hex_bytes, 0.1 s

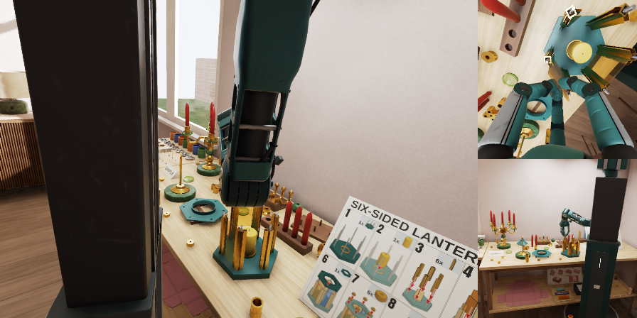R 62 355 712, 6 100 -6, -80 1 -60, 0, tips 0 -7 151, 9 5 153, -6 3 151. Base. Camera 544, 3 33 95, 100 -9 0

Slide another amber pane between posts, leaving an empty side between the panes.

7F180189E800800800E02800800800800800800800800800800800800
